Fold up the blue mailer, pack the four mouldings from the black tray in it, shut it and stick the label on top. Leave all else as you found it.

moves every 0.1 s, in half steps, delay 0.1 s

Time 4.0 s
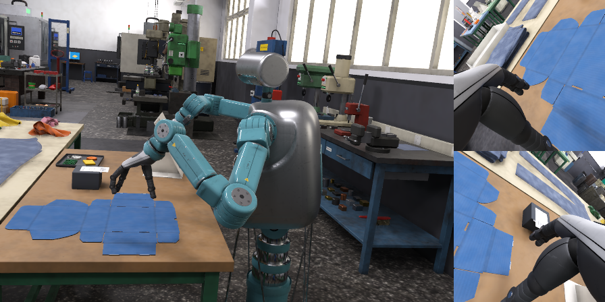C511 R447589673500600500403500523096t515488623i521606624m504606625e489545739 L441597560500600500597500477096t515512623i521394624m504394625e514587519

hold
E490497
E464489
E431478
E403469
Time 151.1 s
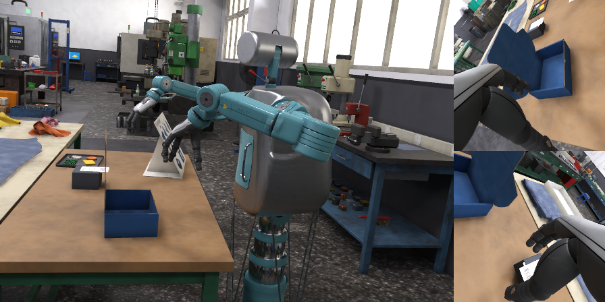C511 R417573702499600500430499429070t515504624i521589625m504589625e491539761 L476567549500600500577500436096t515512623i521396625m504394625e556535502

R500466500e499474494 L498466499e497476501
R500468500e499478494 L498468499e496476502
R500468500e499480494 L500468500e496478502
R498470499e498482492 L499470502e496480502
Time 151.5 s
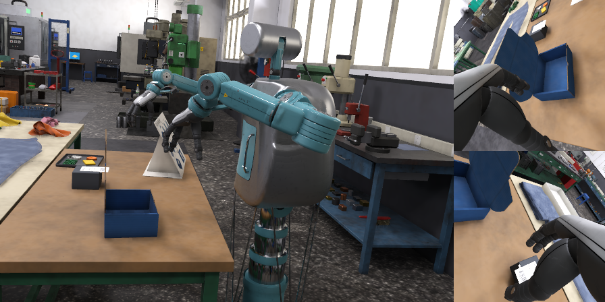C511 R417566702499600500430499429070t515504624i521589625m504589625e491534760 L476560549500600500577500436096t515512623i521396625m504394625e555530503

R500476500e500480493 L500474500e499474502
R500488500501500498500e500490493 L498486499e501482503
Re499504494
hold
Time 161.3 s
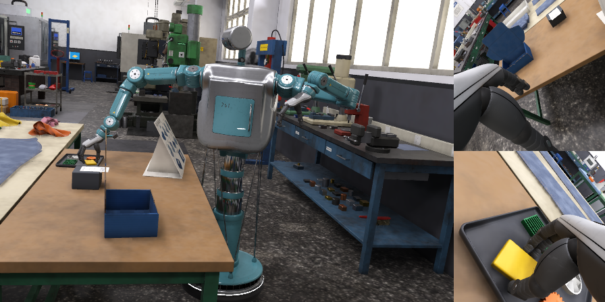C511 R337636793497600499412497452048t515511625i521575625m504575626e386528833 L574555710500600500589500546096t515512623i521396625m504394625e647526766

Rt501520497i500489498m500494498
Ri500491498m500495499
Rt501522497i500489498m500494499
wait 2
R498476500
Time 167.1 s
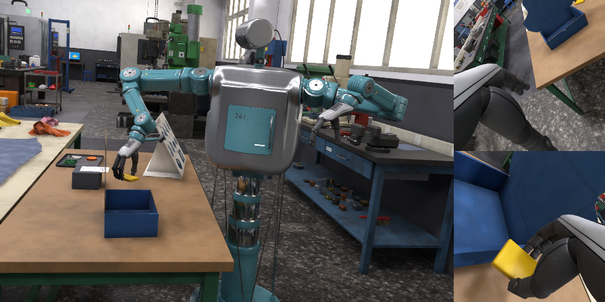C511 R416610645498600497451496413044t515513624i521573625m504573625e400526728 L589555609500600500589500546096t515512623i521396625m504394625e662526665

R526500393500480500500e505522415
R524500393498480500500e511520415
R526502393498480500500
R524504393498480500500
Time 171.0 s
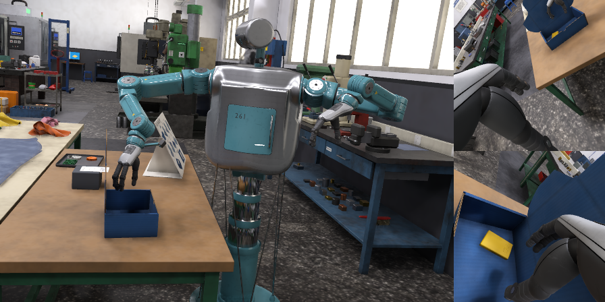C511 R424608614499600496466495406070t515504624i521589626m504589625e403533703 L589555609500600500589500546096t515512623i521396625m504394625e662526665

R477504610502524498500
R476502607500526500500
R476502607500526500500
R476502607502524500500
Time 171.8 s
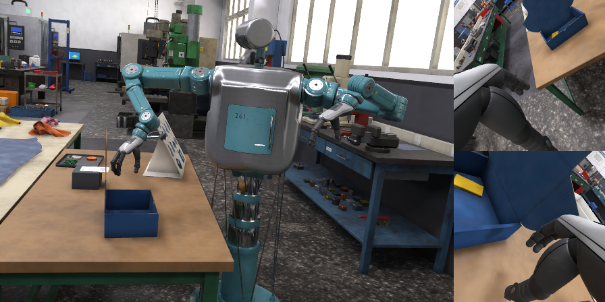C511 R412609663498600497433496426070t515504624i521589626m504589625e401521737 L589555609500600500589500546096t515512623i521396625m504394625e662526665

R438502563500526500500e515474546
R423500545500524500500e512476531
R412502533502524500500e509488524
R398498518502526500500
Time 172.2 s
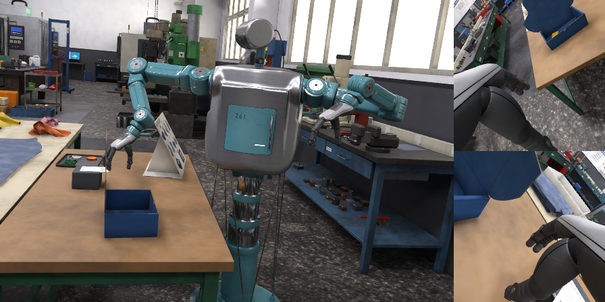C511 R399609677497600497421496439070t515504624i521589626m504589625e404515747 L589555609500600500589500546096t515512623i521396625m504394625e662526665

R392498508500526500500
R390498508500524500500
R390500508500524500500
R389498506500524500500
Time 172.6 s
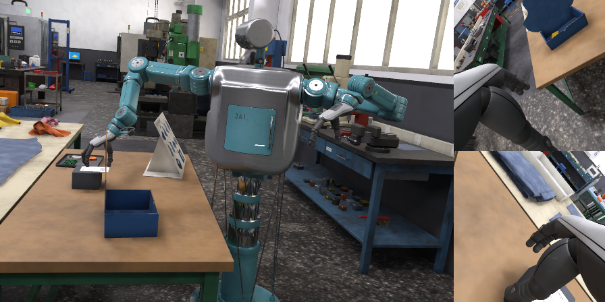C511 R380609680497600498412497453070t515504624i521589626m504589625e405515748 L589555609500600500589500546096t515512623i521396625m504394625e662526665

R389498506500526502500
R391498506500526502500
R390498508502524502500
R390498508502524502500
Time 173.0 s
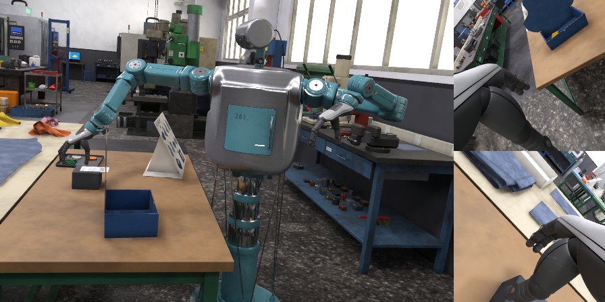C511 R356609681497600499405497470070t515504624i521589626m504589625e403517742 L589555609500600500589500546096t515512623i521396625m504394625e662526665

R396498507500524502500
R436498503
R478500499500504502500
R498500500
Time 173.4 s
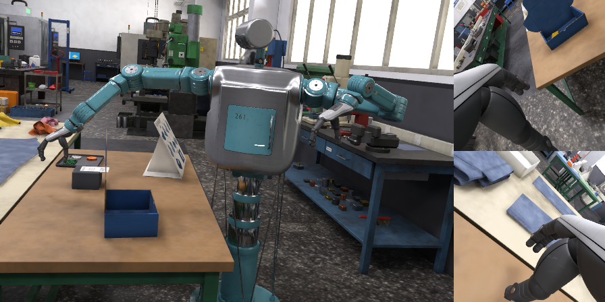C511 R334608683497600499401497487070t515504624i521589626m504589625e401523733 L589555609500600500589500546096t515512623i521396625m504394625e662526665

hold
hold
hold
R500500502
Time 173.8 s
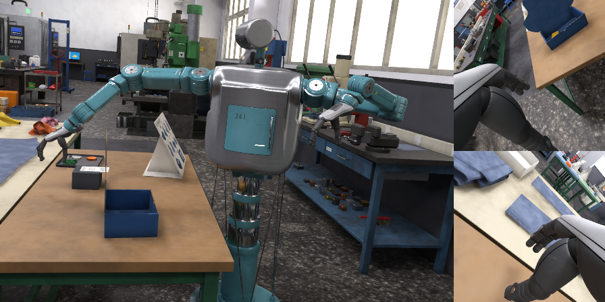C511 R333608683496600499401496487070t515504624i521589626m504589625e401523733 L589555609500600500589500546096t515512623i521396625m504394625e662526665

hold
hold
hold
B497499500
B491496500
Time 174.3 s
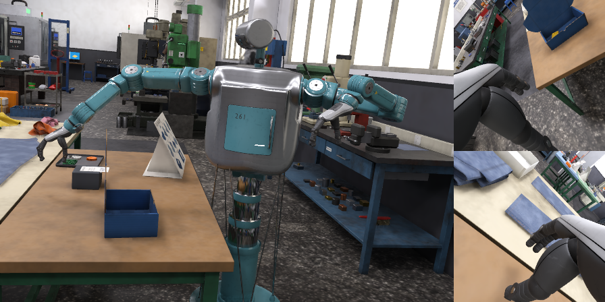C511 R333608683496600499401496487070t515504624i521589626m504589625e401523733 L589555609500600500589500546096t515512623i521396625m504394625e662526665

B483493500
B474489500
B465486500
B457483500
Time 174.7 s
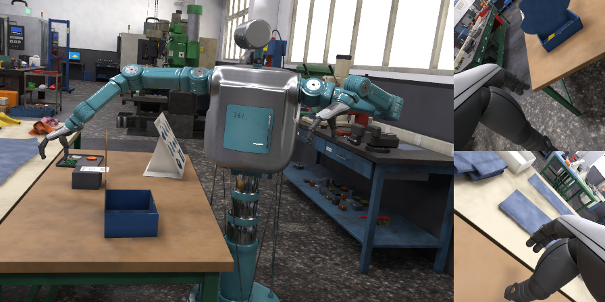C511 R332608692496600499401496487070t515504624i521589626m504589625e399523740 L587555618500600500589500546096t515512623i521396625m504394625e661526672

B451480500
B446478500
B442476500
B439475500
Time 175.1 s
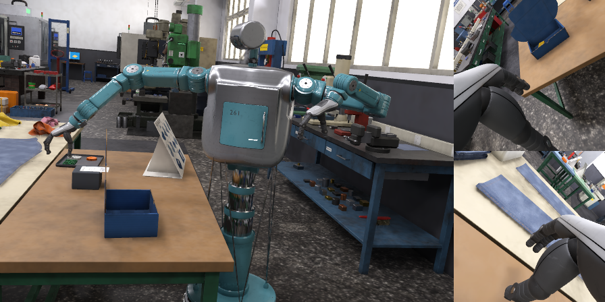C511 R328608716496600499401496487070t515504624i521589626m504589625e396523763 L583555642500600500589500546096t515512623i521396625m504394625e657526694

B438474501
B438474501
B439475500
B441476500
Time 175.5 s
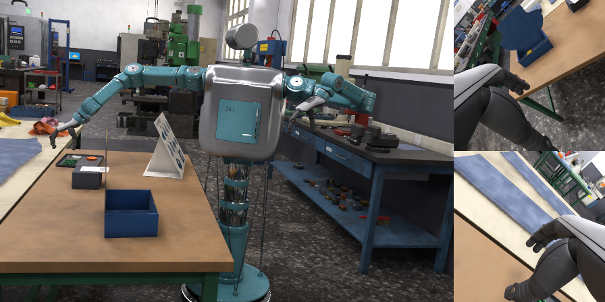C511 R322608745496600499401496487070t515504624i521589626m504589625e391523791 L578555671500600500589500546096t515512623i521396625m504394625e652526724

B444478500
B449480500
B456482500
B463484500
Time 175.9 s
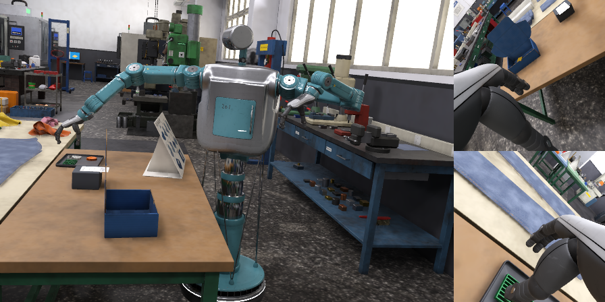C511 R318608770496600499401496487070t515504624i521589626m504589625e386523818 L574555697500600499589500546096t515512623i521396625m504394625e648526750

B471488500
B480492500
B488495500
hold
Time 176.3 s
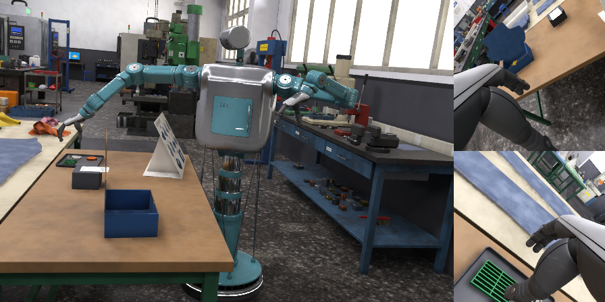C511 R316608783496600499401496487070t515504624i521589626m504589625e384523832 L572555709500600499589500546096t515512623i521396625m504394625e645526764

hold
hold
hold
hold
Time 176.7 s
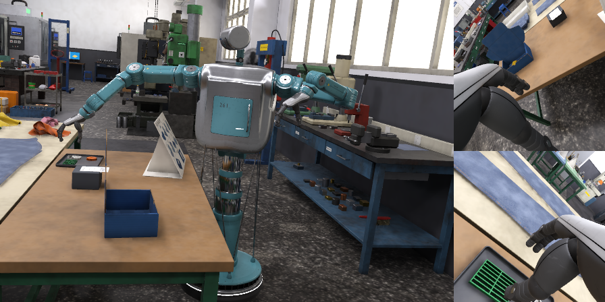C511 R316608782496600499401496487070t515504624i521589626m504589625e383523833 L572555709500600500589500546096t515512623i521396625m504394625e645526765

hold
hold
R499536504m500499500
R498572510
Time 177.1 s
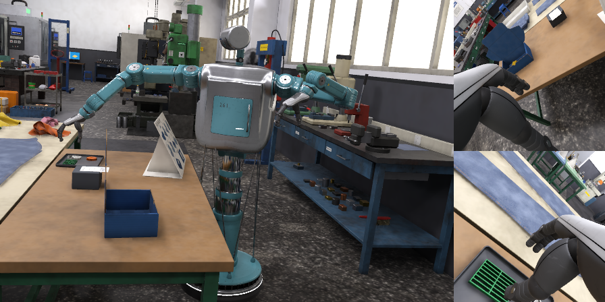C511 R316609783496600499401496487070t515504624i521589626m504589625e383523833 L572555709500600500589500546096t515512623i521396625m504394625e645526765

R498584510
R497578505t500501500
R500570502
R500562500
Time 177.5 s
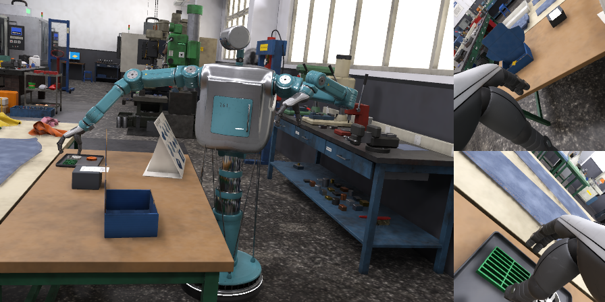C511 R315624784497600499401496487069t515504624i521589626m504589625e383531826 L572555709500600500589500546096t515512623i521396625m504394625e645526765

R500550500
R500538500
R500520500
hold
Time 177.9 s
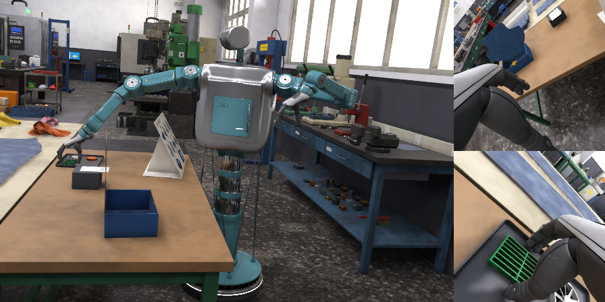C511 R316636784496600499401496487069t515505624i521589626m504589625e385539820 L572555709500600500589500546096t515512623i521396625m504394625e645526765

hold
Rt500503500i500498500m500497500
Rt500509500i500492500m500492500
Rt500512500i500489500m500488500
Rt500513500i500489500m500488500
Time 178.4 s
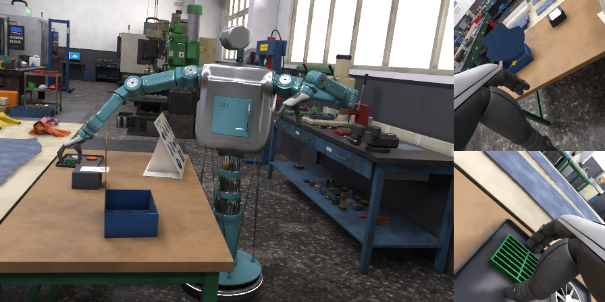C511 R316636784497600499401497487065t515506624i521586626m504585625e385540819 L572555709500600500589500546096t515512623i521396625m504394625e645526765

Rt500512500i500495500m500495500
Rt500499500i500495500m500501500
Rt501506500m500499500
Rt501513499i500492499m500495499
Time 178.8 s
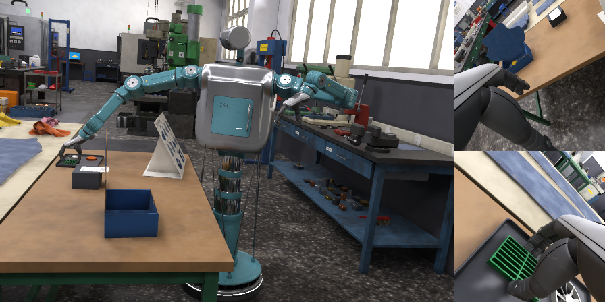C511 R316636784497600499401497487051t515511625i521577626m504577625e385540819 L572555709500600500589500546096t515512623i521396625m504394625e645526765

Rt501521498i500490498m500493499
hold
Rt501522497i500489498m500493499
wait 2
R496476501i499489498
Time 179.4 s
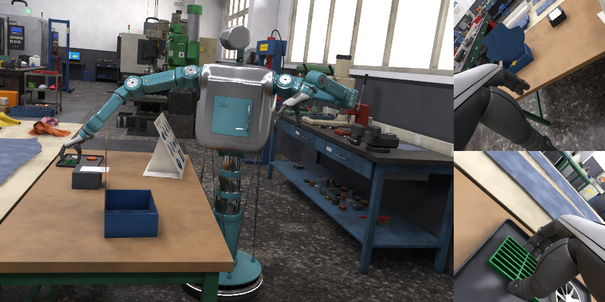C511 R316636784497600499401497487049t515511625i521575625m504575625e385540819 L572555709500600500589500546096t515512623i521396625m504394625e645526765

R496448501
R498420500
R502406500
R500398500
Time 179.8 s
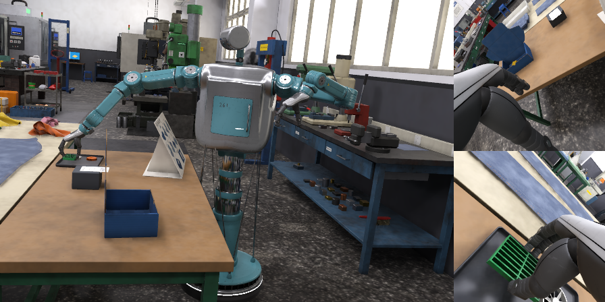C511 R315626784496600499401496487048t515512625i521575625m504575626e384532825 L572555709500600500589500546096t515512623i521396625m504394625e645526765

R500406500
R500442500
R500480500
hold
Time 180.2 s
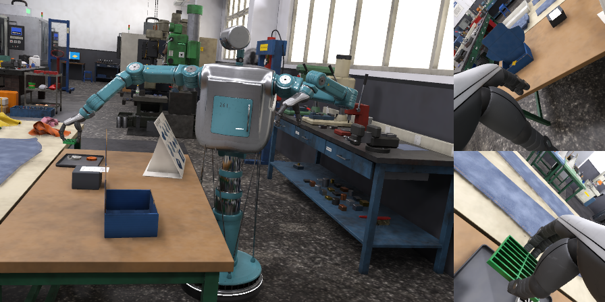C511 R315608785496600499401496487048t515512625i521575625m504575626e384522834 L572555710500600500589500546096t515512623i521396625m504394625e645526765

hold
hold
hold
R502500498
R503500496
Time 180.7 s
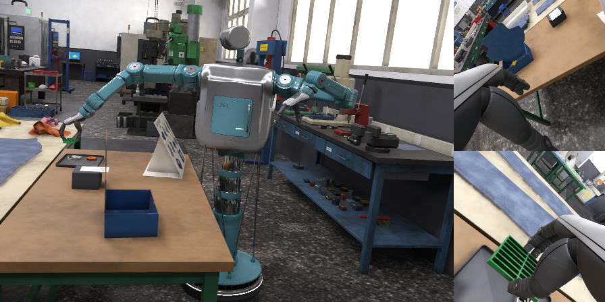C511 R315608784496600499401496487048t515512625i521575625m504575626e384522834 L572555709500600500589500546096t515512623i521396625m504394625e645526765

hold
hold
hold
B502501500
B509504500
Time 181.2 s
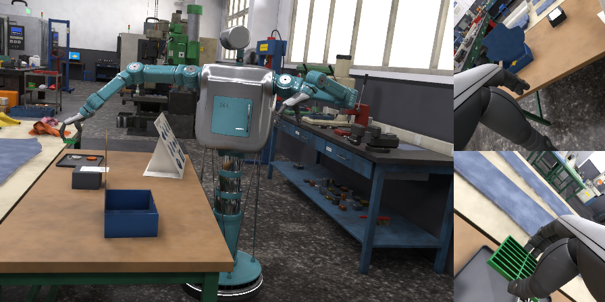C511 R316608784496600499401496487048t515512625i521575625m504575626e384522834 L572555709500600500589500546096t515512623i521396625m504394625e645526765

B518507500
B527511500
B535514500
B542518500
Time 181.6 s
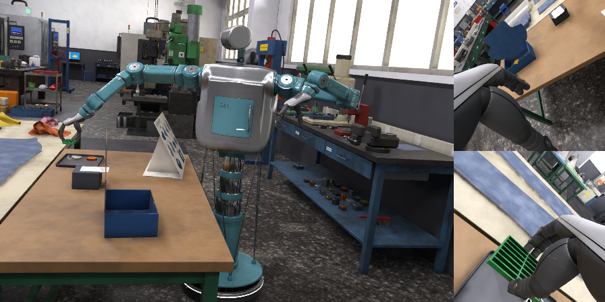C511 R317608777496600499401496487048t515512625i521575625m504575626e385522827 L573555702500600499589500546096t515512623i521396625m504394625e646526758

B549520500
B554522500
B558524500
B561525500
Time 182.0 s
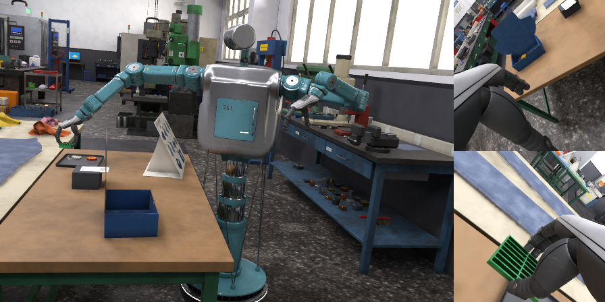C511 R321608755496600499401496487048t515512625i521575625m504575626e389522804 L577555680500600499589500546096t515512623i521396625m504394625e650526736

B563526500
B562526500
B560525500
B558524500
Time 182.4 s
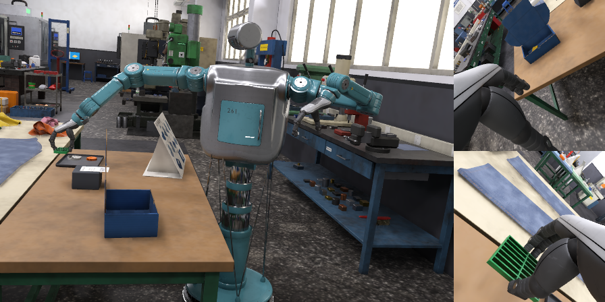C511 R326608725496600499401496487048t515512625i521575625m504575626e394522775 L582555651500600500589500546096t515512623i521396625m504394625e655526707

B554522499
B548520499
B542517500
B534514501
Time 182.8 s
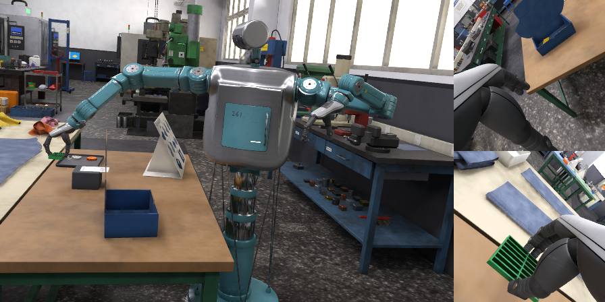C511 R330608700496600499401496487048t515512625i521575625m504575626e398522750 L587555625500600500589500546096t515512623i521396625m504394625e660526681

B526511500
B517507500
B508503500
hold
